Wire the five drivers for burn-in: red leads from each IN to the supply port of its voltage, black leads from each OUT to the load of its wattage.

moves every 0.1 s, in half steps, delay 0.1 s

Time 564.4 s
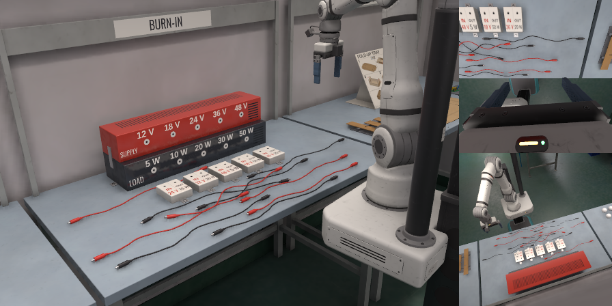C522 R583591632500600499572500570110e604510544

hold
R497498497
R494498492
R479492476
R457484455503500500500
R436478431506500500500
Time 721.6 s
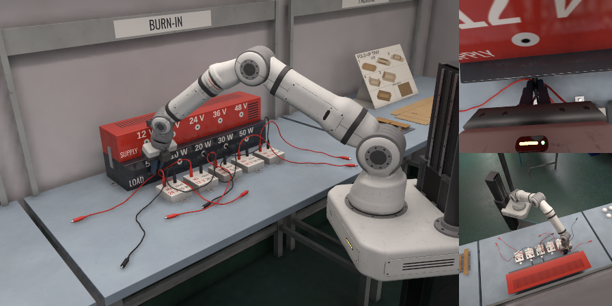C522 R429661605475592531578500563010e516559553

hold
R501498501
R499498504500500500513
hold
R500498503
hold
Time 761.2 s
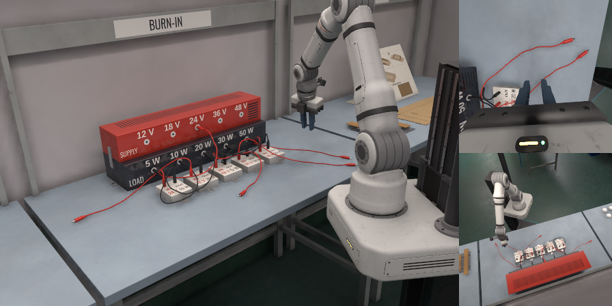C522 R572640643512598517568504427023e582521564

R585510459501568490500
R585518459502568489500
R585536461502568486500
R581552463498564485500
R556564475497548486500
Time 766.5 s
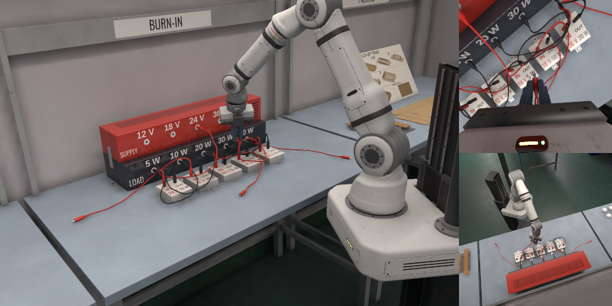C522 R499637613499597525599496516011e557522550

R374486489505450507500
R372488496506454508500
R374494512507460507500
R382502530509466508500
R404510545507478507500
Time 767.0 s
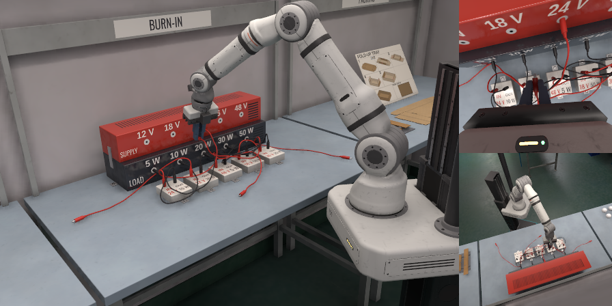C522 R465634612484595526583499556011e543530552

R430514552506488505500
R456512544503494506500
R476510529
R489504517
R495502509
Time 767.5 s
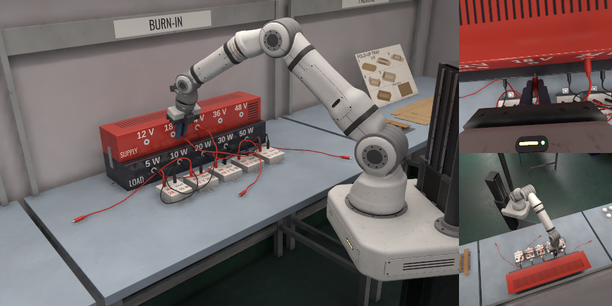C522 R450636623477594527578500563011e533541559

hold
R499500501
hold
hold
hold
hold
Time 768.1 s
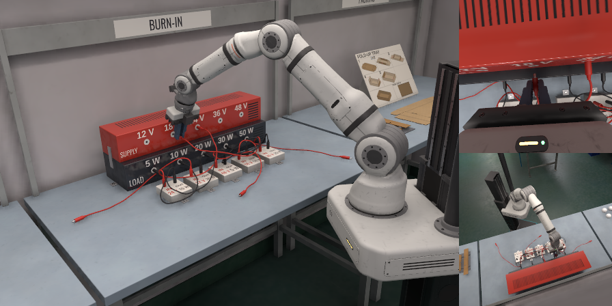C522 R450637623477593528578500563011e533543559

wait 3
R495500506
R490500510
R490500510
R493500510
R495498509
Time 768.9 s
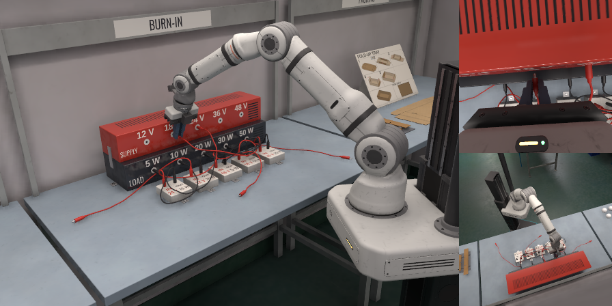C522 R448637625478594527578500563011e531544560

R495500509
R490498510
R491500513
R488500516
R488500516
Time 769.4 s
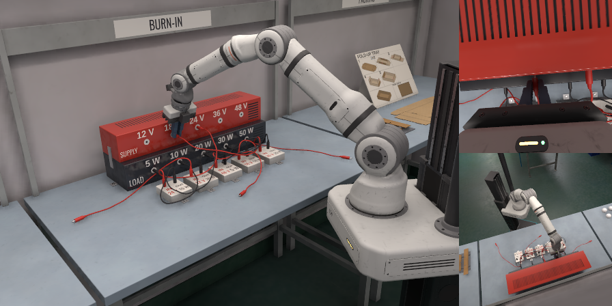C522 R447636627478594527578500563011e530547562

R488500516
R491500513
R495500509
R497500506
R500500500
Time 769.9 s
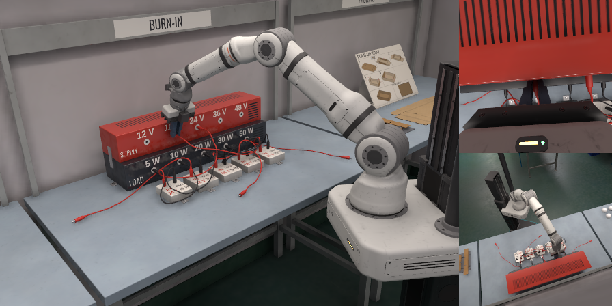C522 R446636628478594527578500563011e529548563

R503500497
hold
hold
R500500500
R497500503499500499512
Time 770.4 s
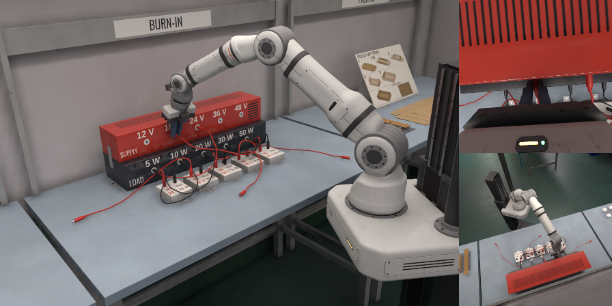C522 R446637628477593528578500563011e530547562

hold
R499500501
hold
hold
hold
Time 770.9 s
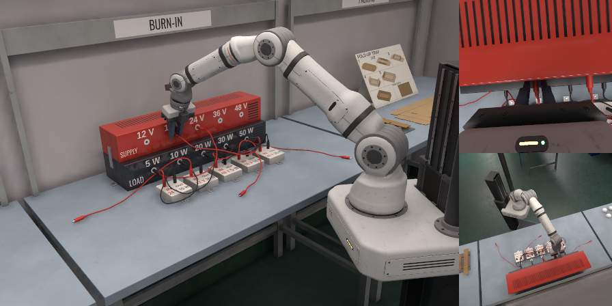C522 R445637628478594527578500563023e529548563

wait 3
R503492497
R507478493
R515448478500498500500
R517422461501494501500
R495422432499480504500
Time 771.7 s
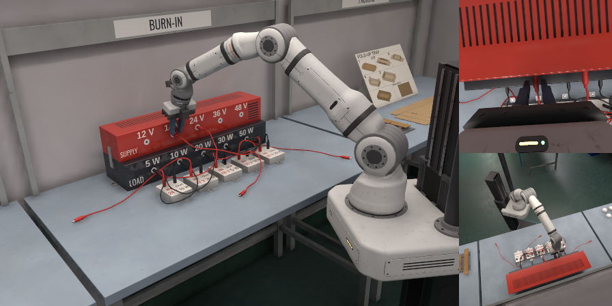C522 R447631626478594527577500563023e532544560

R467444406497464506500
R439484398496454504500
R424514397495448506500
R416534400493446507500
R413540403496446510500
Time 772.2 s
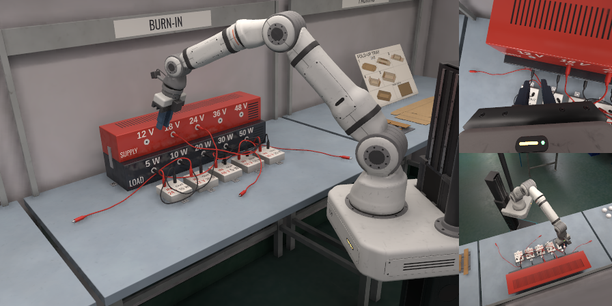C522 R436621602466593515552505585023e534537551

R413542406496444513500
R414542404499444516500
R414544404499448518500
R413544403502450521500
R413546406504452523500
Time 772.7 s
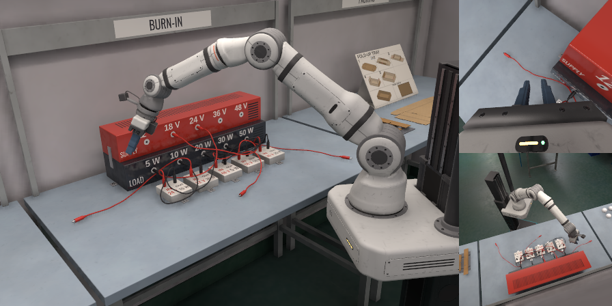C522 R413632576453588492502510599023e521548547

R416552408504454523500
R420566415505460521500
R428578428505466521500
R449580452502476515500
R472572477500486508500
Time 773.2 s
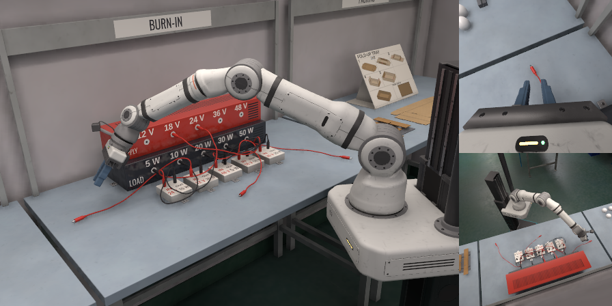C522 R391648552444579475462502592023e507568542

R488546492
R496522499500498503500
R499508501
R500506503
R500502500
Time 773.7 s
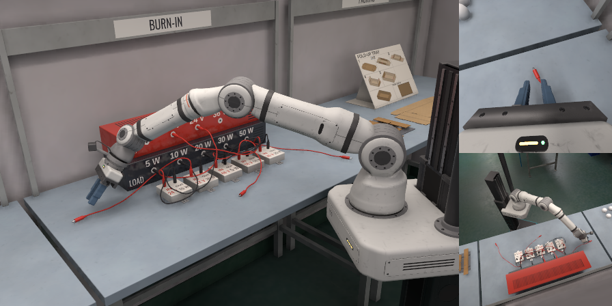C522 R387659549442576471455500590023e503578543

hold
hold
hold
R488510495500498500500
R474520490500494500500
R467528489501492499500
